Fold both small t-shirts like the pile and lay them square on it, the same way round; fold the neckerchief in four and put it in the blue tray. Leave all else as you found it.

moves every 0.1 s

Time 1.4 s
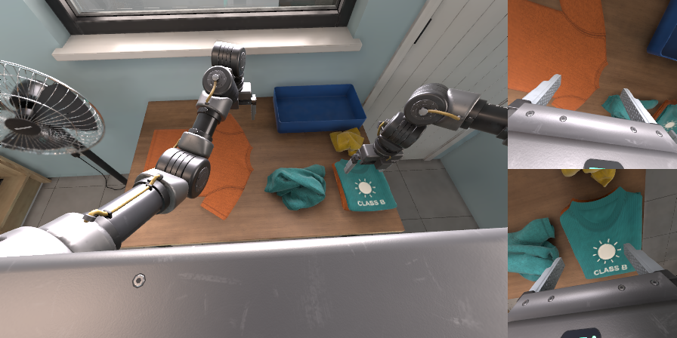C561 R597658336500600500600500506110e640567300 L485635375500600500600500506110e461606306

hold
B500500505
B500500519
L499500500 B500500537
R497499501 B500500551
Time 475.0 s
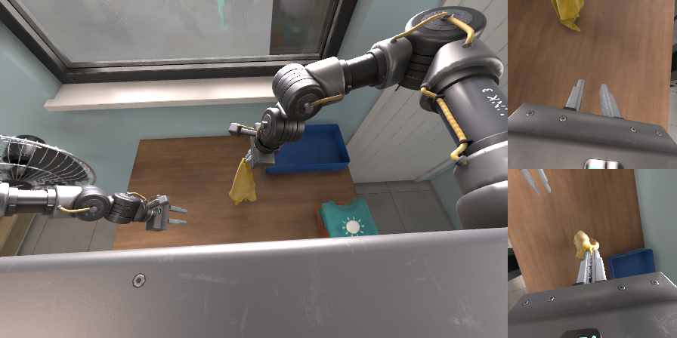C561 R497634333465592517494480598002e578551338 L438687302557581511507508401029e361582279

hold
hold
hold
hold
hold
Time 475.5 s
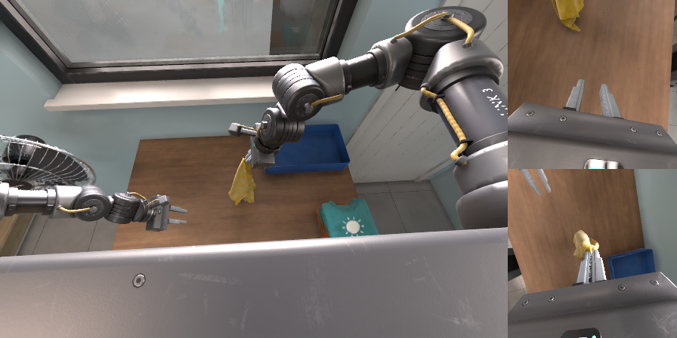C561 R497634333465592517494480598002e578551338 L438687302557581511507508401029e361582279

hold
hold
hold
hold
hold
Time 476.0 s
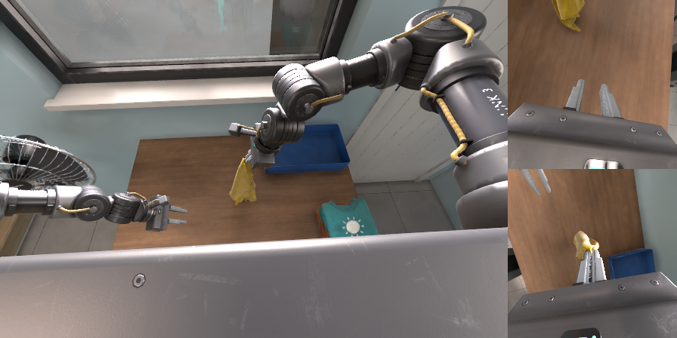C561 R497634333465592517494480598002e578551338 L438687302557581511507508401029e361582279

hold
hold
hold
R500498500501500500500 L501499502500500499503
R500495501 L503497505500500497505
R501491502 L506494511500500495500
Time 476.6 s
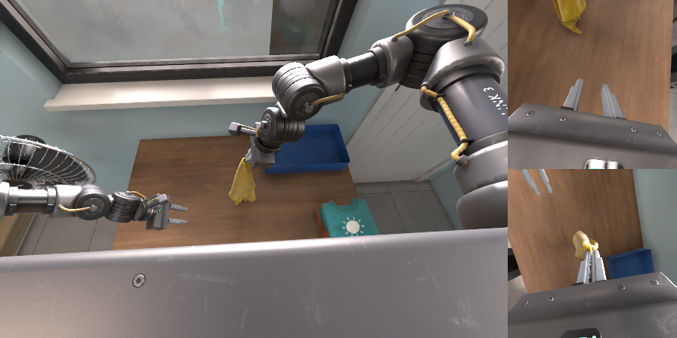C561 R497633333465592518494479598002e578551338 L439687304559580511507508401034e361582279

R501488502501499501500 L508492515500501492504
R501485503502499501500 L510490518500501491500
R501484503502500500500 L511489519500501490504
R501484503 L511489520500500490500
R501484503502500500500 L510489520500500489504
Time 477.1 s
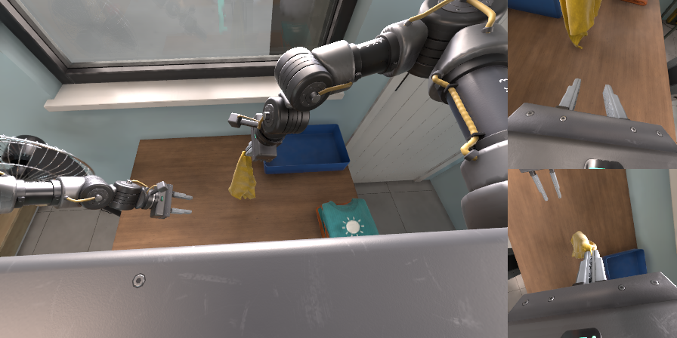C561 R498626334464591520494476597002e578545338 L444682313571569510507507401046e363583282

R501484502 L510489520500501489500
R501484503502500500500 L510489520500501490504
R501484503 L511489520500501490500
R501484503502500500500 L511490519500500490503
R501485503 L511490519500500490500
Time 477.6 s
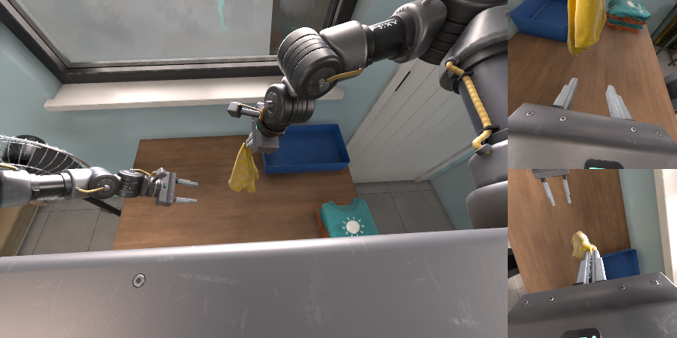C561 R498618336464591523494473596002e579539337 L449676323583555509507506400053e366586285

R500486502501499500500 L509490517500501490500
R500489502501499500500 L506493513500501493500
R500493501 L505496508500500495500
L503498504
L501499501
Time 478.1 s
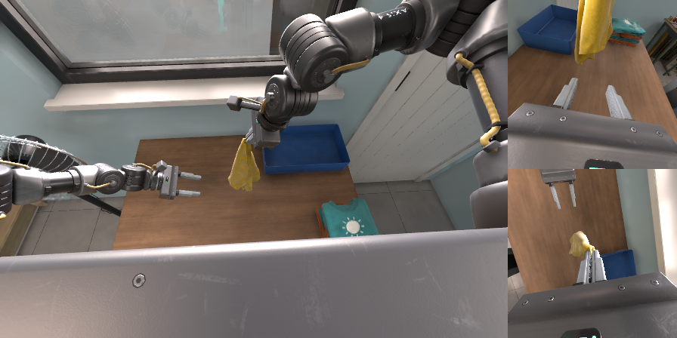C561 R498614336464590523493472596002e580535337 L451674328588547508507505400053e369589286

hold
hold
hold
hold
hold
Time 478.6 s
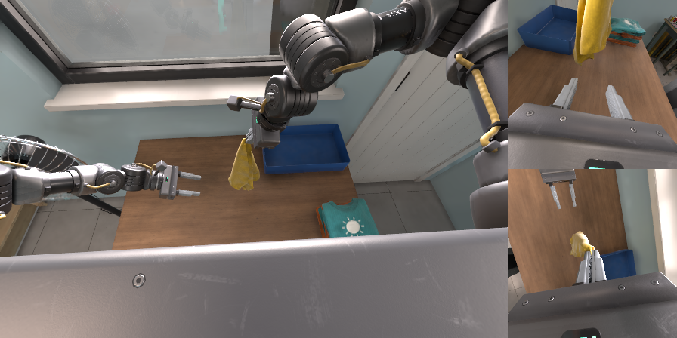C561 R498614336464590523493472596002e580535337 L451674328588547509507505400053e369589286

hold
hold
hold
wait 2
R501499500500502501500
R501499500499503501500 L501499499501499500500
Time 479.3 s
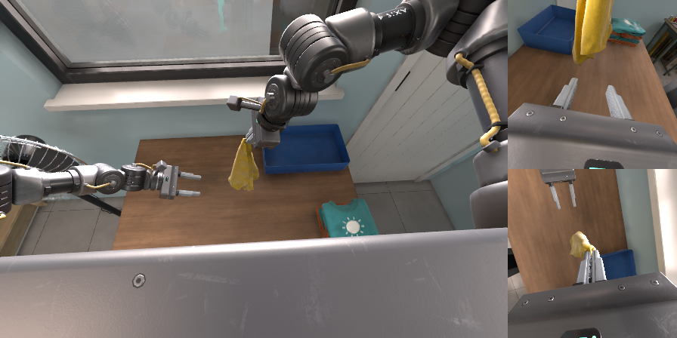C561 R498614336464590524494472596002e580535337 L451674328588547509507505400053e369589286

R501498500497505501500 L502499498501497499500e498500497
R500498501495508501500 L503498496500495498500
R501497502494511502500 L504498495500494497500
R501497501492513503500 L504498494501493496497
R501496501491514503500e503496499 L505498493501492496497
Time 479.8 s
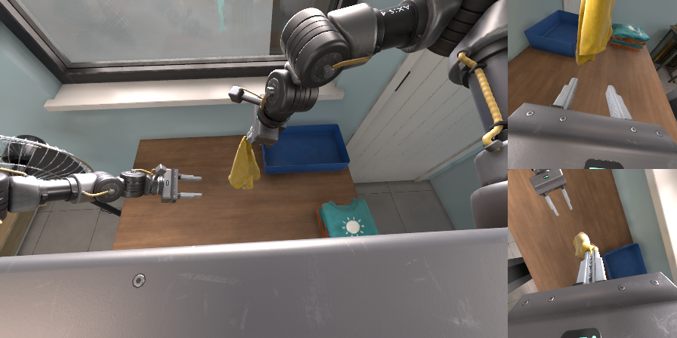C561 R499613337465591521509481598002e581535337 L453673326589544516515506401053e367590283

R501496501491515503500 L505498493501492496500
R501496502491515503500 L505497493501492496500
R501497502491515503500 L505497493501492496500
R501496502491515503500 L506497493501492496500
R502496502491515502500 L505498493501492496500
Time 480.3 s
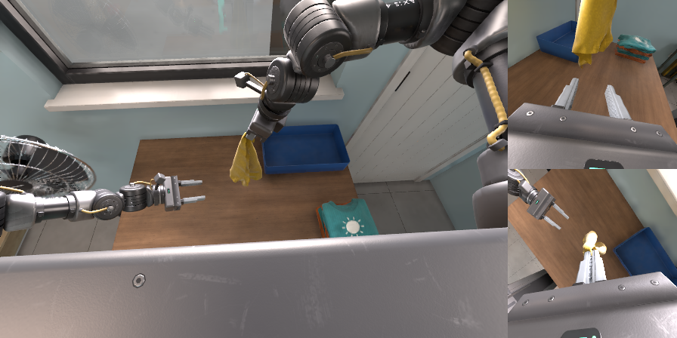C561 R499611338465592515535498594002e582535336 L456672323588537529529506405050e365594275

R502496501491515503500 L505498493501492496500
R501496501491515503500 L505497493501491496497
R501496501491515503500 L505497493501491496500
R501497502491515503500 L505497493501492496500
R501497502491515503500 L505497494501492496500
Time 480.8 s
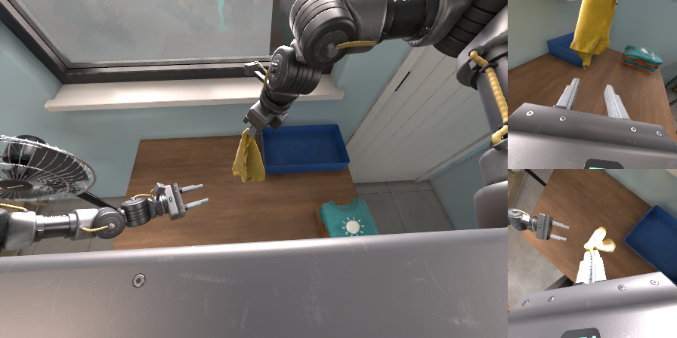C561 R500609339464593511556513582002e585535336 L458671320585531541542505409047e365599268

R501496502491515503500 L505498493500492496500
R502496502491515503500e505498498 L506497493500492496500
R502496501491515503500e505498498 L506497493501492496500
R501496501491515503500e506502499 L505497493501492496497
R501496501492514503500 L504498494501492496497
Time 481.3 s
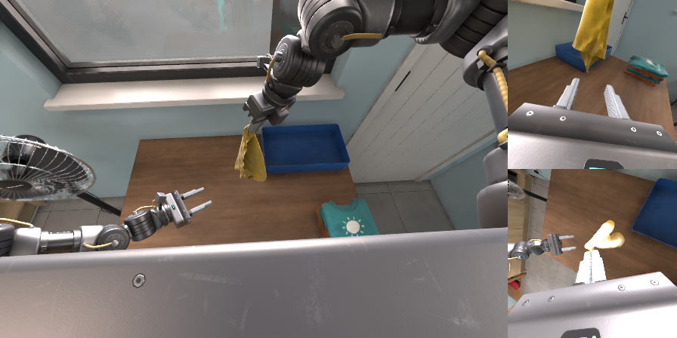C561 R500607340461592505576529558002e588536335 L461669316580525554556502417047e366604262

R501498502493512502500 L504498495501493497500
R501498502494509502500 L504499496501494498500
R500498501496506501500 L502499497500496498500
R500499500498504501500 L501499498
hold
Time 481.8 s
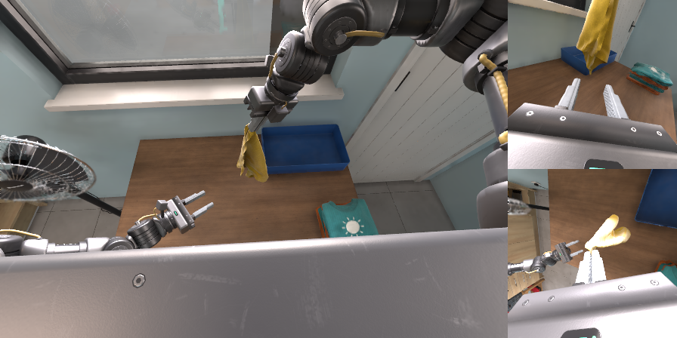C561 R501606340459591503583535543002e589537335 L462669314576521561563500422044e368608258

L501500499
hold
hold
hold
hold
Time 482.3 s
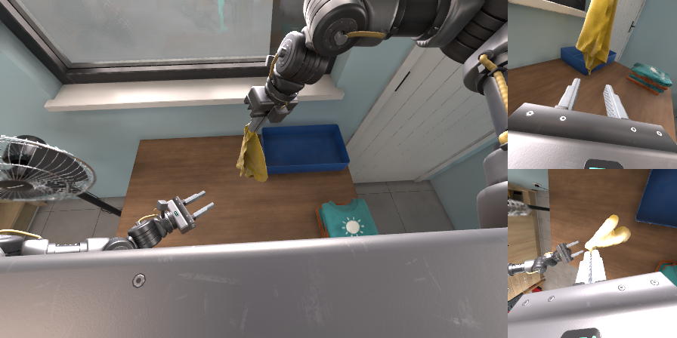C561 R501607340459591503583536543002e590538335 L462669314576521561563500422044e368608258

hold
hold
hold
hold
hold
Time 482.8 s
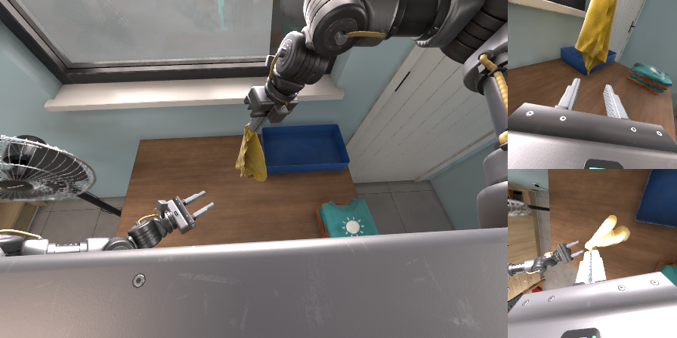C561 R501607340459591503583536543002e590538335 L462669314576521561563500422044e368608258

hold
hold
hold
hold
hold
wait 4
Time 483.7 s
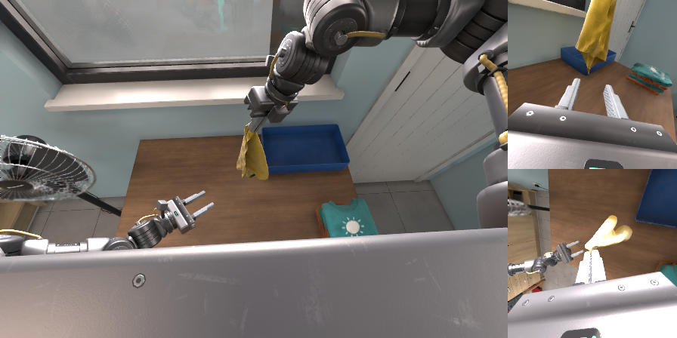C561 R501607340459591503583536543002e590538335 L462669314576521561563500422044e368608258

L504499501501498500500
L509497502501495499500
L517496504502491498500
L523494505503488498497e522524496
L526493507504486498500
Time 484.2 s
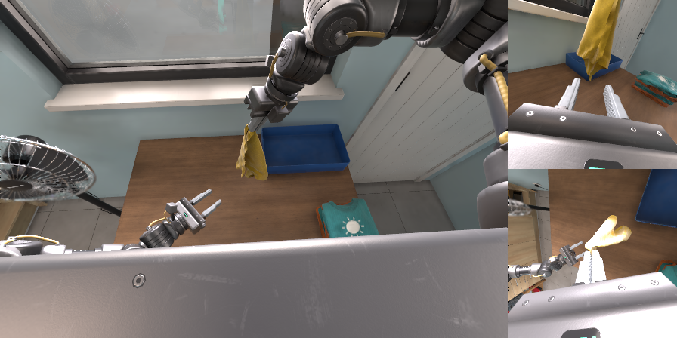C561 R501606340459591503583536543002e590537335 L470667316568517571572501431044e374614256

L526493508504485498500
L526493509503484497500
L525492509503484497497
L524492510504484498500
L524492511504484498500
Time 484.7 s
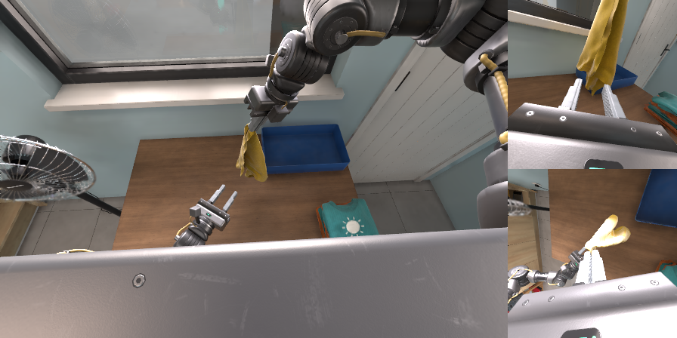C561 R501606340459591503583536543002e590537335 L482663321547509588588502453038e393629251

L523492512504484497500
L521493511504485497500e551520493
L516494508503488498500
L510496505501491499497
L504498502
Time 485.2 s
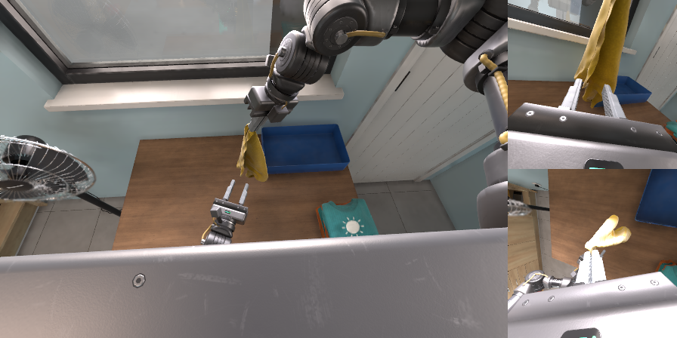C561 R501606340459591503583536543002e589537335 L490660325528504596596500472038e414638247

hold
L500500500
hold
hold
hold
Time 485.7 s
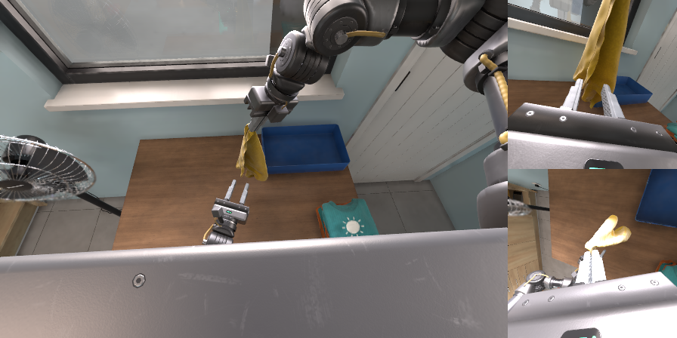C561 R501606340459591503583536543002e590537335 L491660325527504596596500473035e416639247

hold
hold
hold
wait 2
L501500504
L501500508
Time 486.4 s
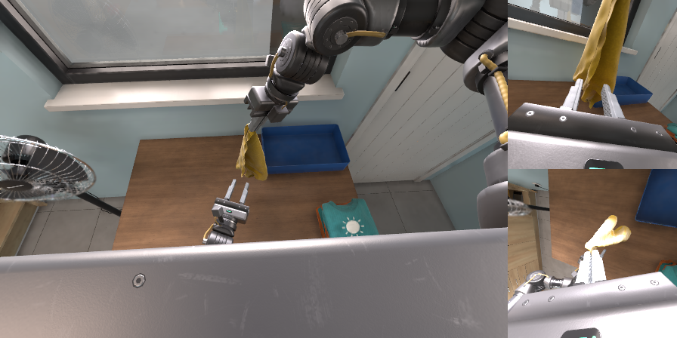C561 R501606340459591503583536543002e590537335 L491660326527504596596500473035e416639248

L502501512
L502502515
L502502516
L502501515
L503501513
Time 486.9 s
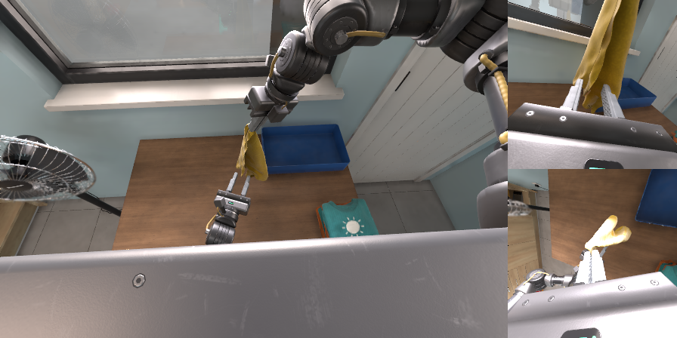C561 R501606340459591503583536543002e590537335 L492661334527504596596500473035e417638251

L502501510
L501501506
L500500502
hold
L500500499501500500494
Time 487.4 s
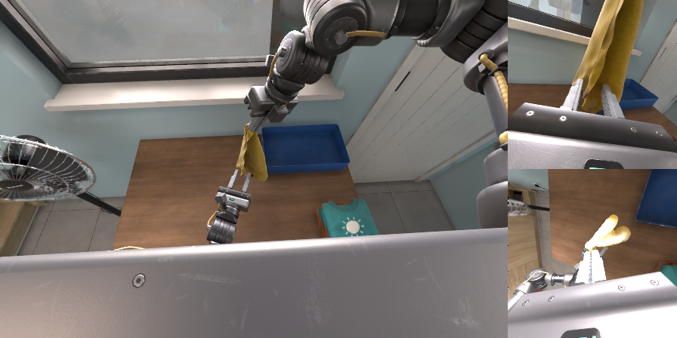C561 R501606340459591503583536543002e590537335 L492661336527504596596500473035e418638253

hold
L500500500500500500500
hold
hold
hold
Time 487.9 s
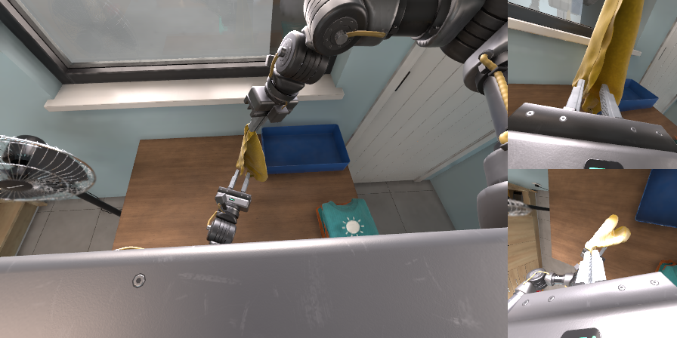C561 R501606340459591503583536543002e590537335 L492661336527503596596500473029e418638253

L500500500500500500494
hold
L500500500500500500494
hold
L500500501500500500494
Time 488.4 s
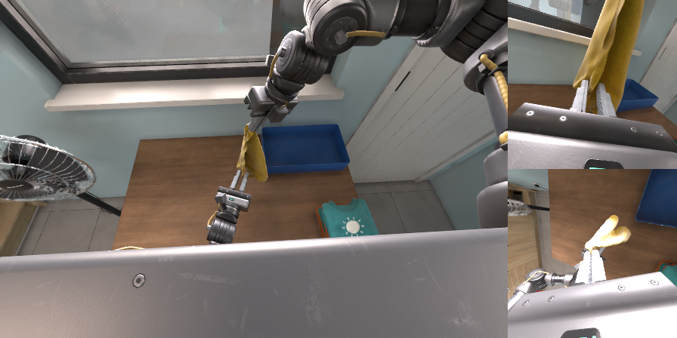C561 R501606340459591503583536543002e590537335 L492661336527503596596500473012e418638253

hold
hold
L500500500500500500494
L500500500500500500494
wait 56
R501500500 L499499500500501501500
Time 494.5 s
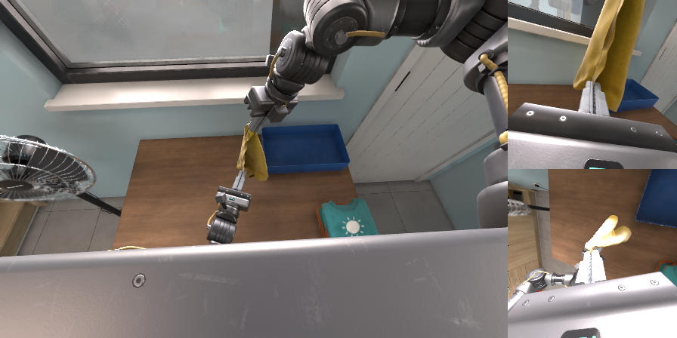C561 R501606340459591503583536543002e590537335 L492661336527504596596500473002e418638253

R502500500500499499500 L498499499499502501500
R503501499501497499500 L496499499498503503500
R504501499502495499500 L494499499497504504500
R506502498503493499500 L491498498496505506500e475491510
R508502498504491499500 L488497497495507507500
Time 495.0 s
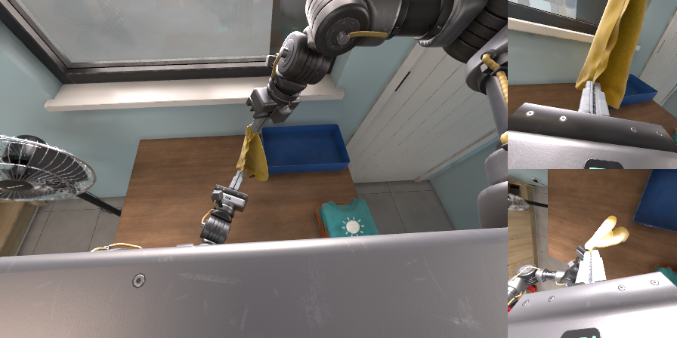C561 R502607340460592503581534548002e591537335 L490661336532508595595504468002e411636256

R509503498505489499500 L486496498494509509500
R509504498505488498500 L485495498493510510500
R509506498505488498500 L485494497493510511500
R509506498505488498500 L485494497493510511500
R510507497506487498500 L485493497492511511500
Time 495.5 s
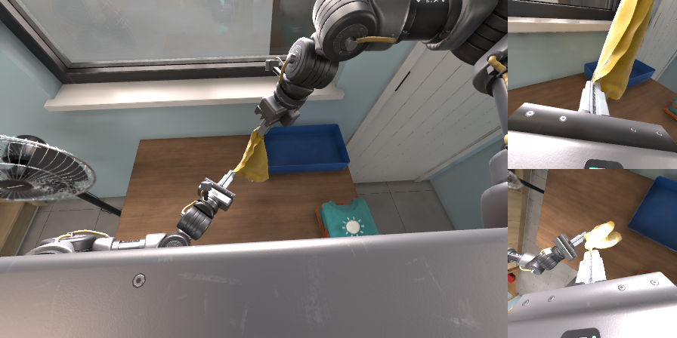C561 R507609339462593503569526567002e594538334 L482658334544527586586516451002e393626262

R510507497506487498500 L486492497492511511500
R509508497505487498500 L486492497492511511500
R508509497505487498500e505501499 L486492497492511511500
R508509498505487498500e505501499 L487490498492511511500
R508509498506487498500e506503499 L488490498492511511500
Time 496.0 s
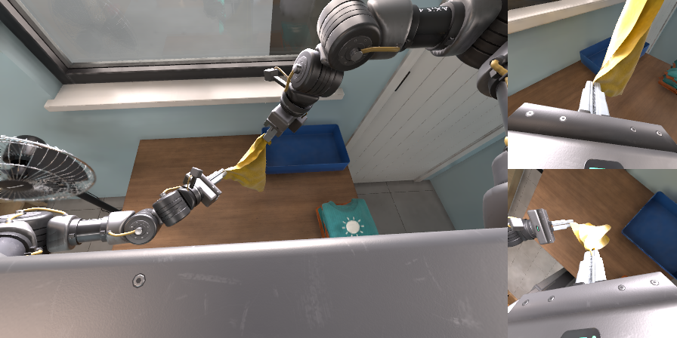C561 R512614338464593503552517584002e596539333 L475654333552547572571523434002e377610271

R508510497506488498500e504503499 L488490497492511511500
R507511496505488498500 L488490497492511511500
R506511497505487498500 L489488497492511511500
R505511497505487499500 L490489497492511511500
R504511497506487499500 L490488498492511511500
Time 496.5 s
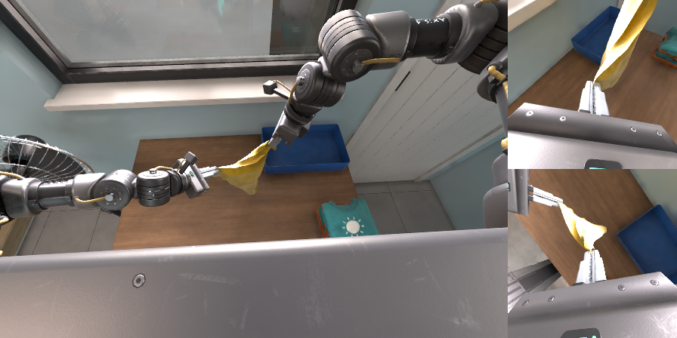C561 R515619336466594505533507594002e598541333 L469648331553565555553525419002e368590284

R504512497506487498500 L491488498492511511500
R504512496506487498500 L491488498492511512500e507456534
R504513496505488498500 L492488498491510512500
R503513497505488498500 L493488498491510512500
R502513497506488498500 L494487498491511511500
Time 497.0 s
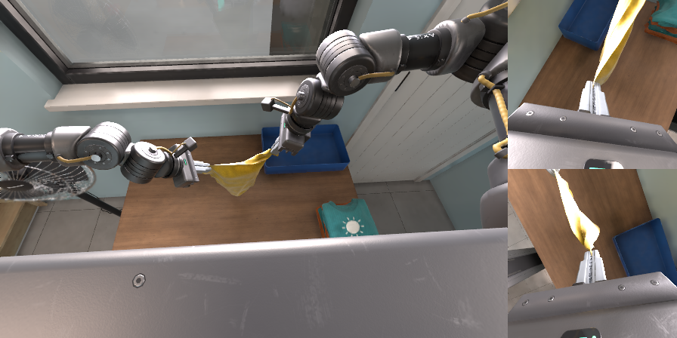C561 R517626335468594507511497599002e598545333 L465643330546581536533522408002e371570299

R501513496505490499500 L494487498491511511500
R500513496503492499500 L494487498492510511500
R500511497502494499500 L495488498493509511500
R500510497502496499500 L497489498493508510500
R500509498502497500500 L499491498494507507500
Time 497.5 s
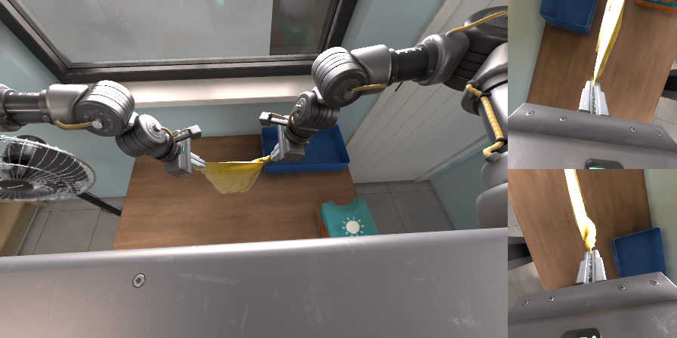C561 R517632333469595508497491600002e597549333 L461636329535592518513515402002e378556309

R499507498501497500500 L499493499495506506500
R499504499501498500500 L499495499
R499502499 L500497499498502502500
L500498499499501501500
L500499500
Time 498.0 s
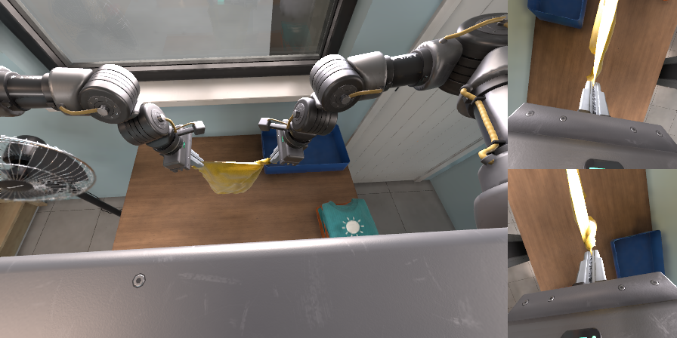C561 R516634333468595508494489599002e597551334 L461634329531594512507510401002e382552312

hold
hold
hold
hold
hold
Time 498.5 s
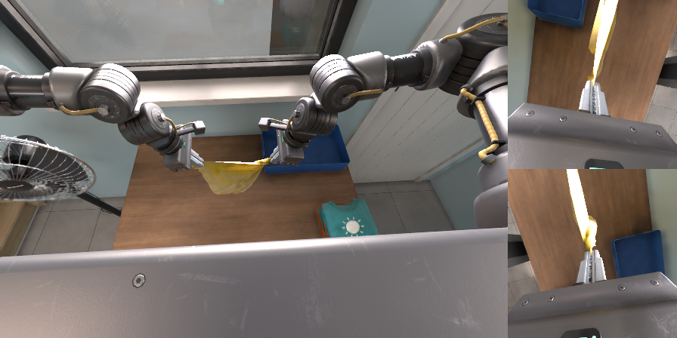C561 R516634333468595508494489599002e597551333 L461634329530595512507510401002e382552312

hold
hold
hold
hold
hold
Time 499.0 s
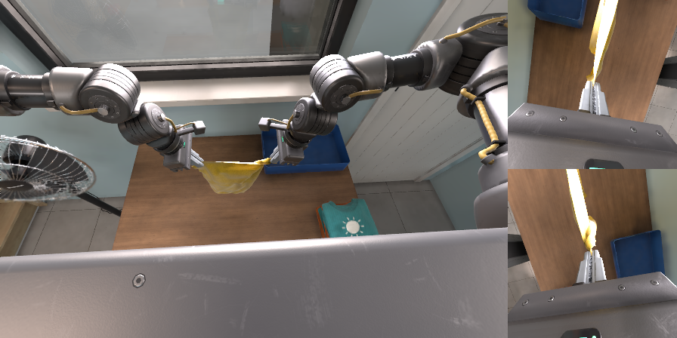C561 R516634333468595508494489599002e597551333 L461634329530595512507510401002e382552312

hold
hold
hold
R499488521e500486501 L499488522
R498481532 L498481533
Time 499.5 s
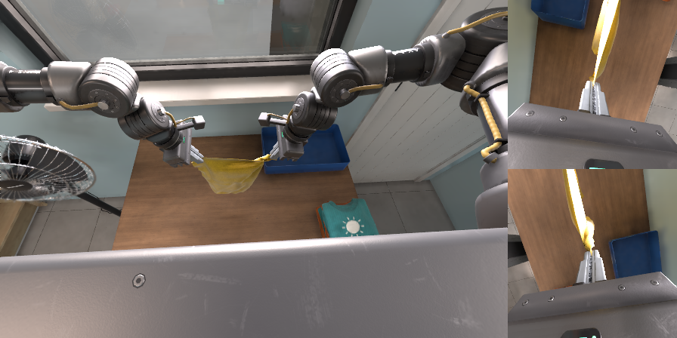C561 R516631338468594509495489599002e597549334 L461631334531594512507510401002e382550313

R500500491 L500500491e500499499
R503524445 L503523445e499517497
R501508480 L501507480e500504499
R498480539 L498480538
R500491517500500500500 L500491516
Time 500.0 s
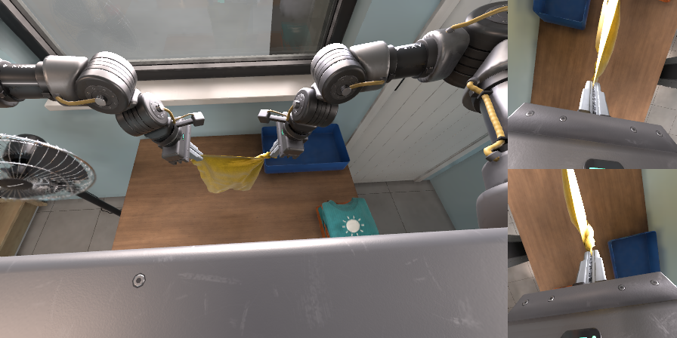C561 R516630336469594509494489599002e597548335 L461630333530594512507511401002e382548314

R504522459 L503522459
R503520464 L502520464
R498496507e501496500 L499497506
R498488525e503486500 L498489524
L499496515
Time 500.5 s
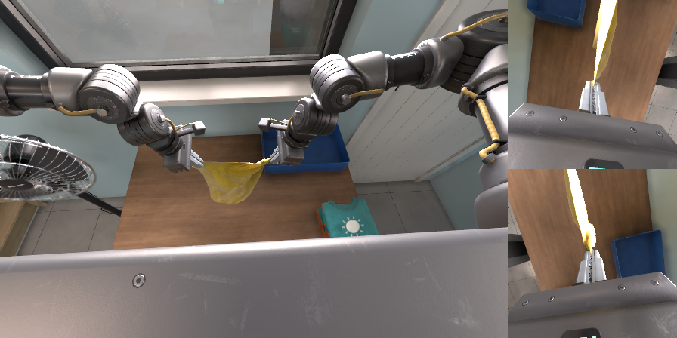C561 R517633333469595508494489599002e596550335 L461633329531594512507510401002e382551313

hold
R500500502
L500499499
hold
hold
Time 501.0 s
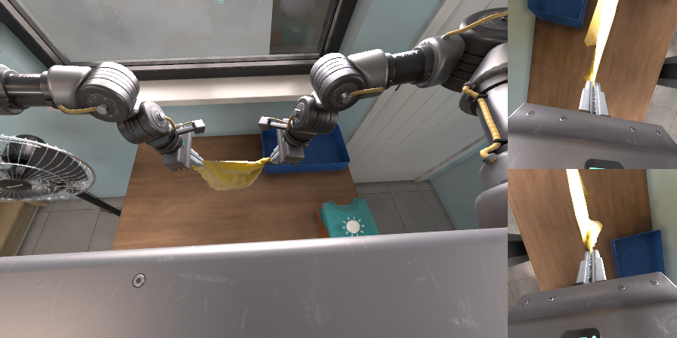C561 R516633333469595508494489599002e596550334 L461633329531595512507510401002e382551313

hold
hold
R500501501 L500501501
hold
hold
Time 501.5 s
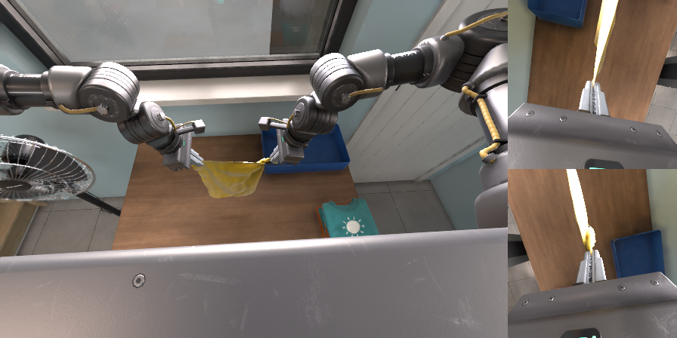C561 R516633333469595508494489599002e596550334 L461633329530595512507510401002e382551312

hold
hold
hold
hold
hold
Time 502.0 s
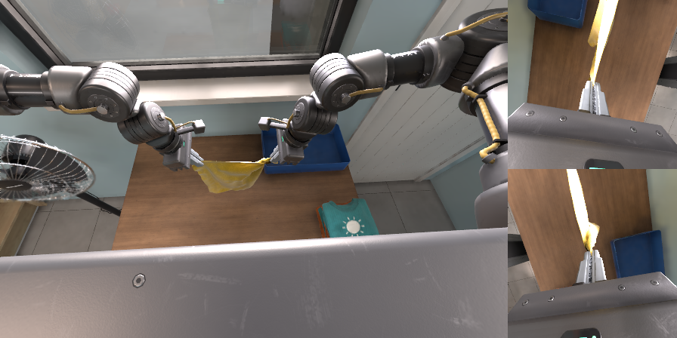C561 R516633333469595508494489599002e596550334 L461633329530595512507510401002e382551312

hold
hold
hold
hold
hold
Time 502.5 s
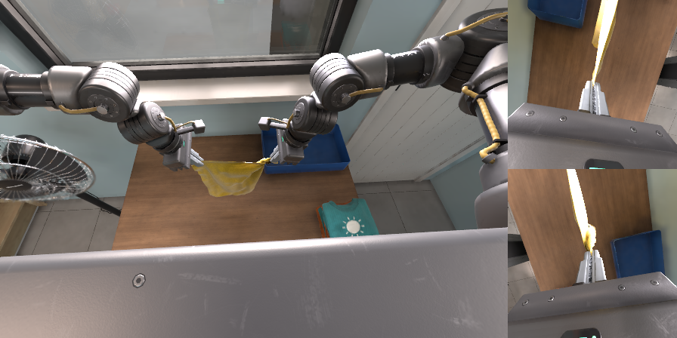C561 R516633333469595508494489599002e596550334 L461633329530595512507510401002e382551312

hold
hold
hold
hold
hold
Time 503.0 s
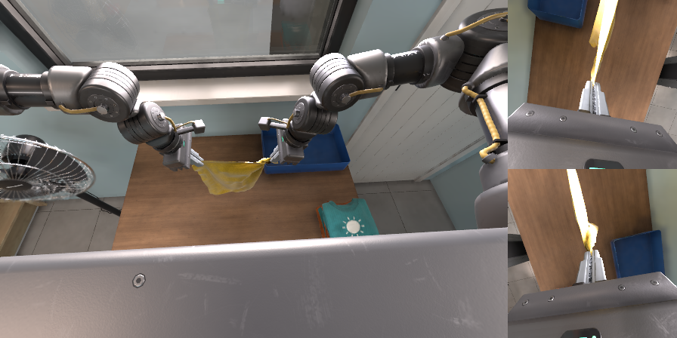C561 R516633333469595508494489599002e596550334 L461633329530595512507510401002e382551312

hold
hold
R499500497499500500500 L499500497499500500500
R497501493497500500500 L497501493498500500500
R494503486495500500500 L494502486495500500500
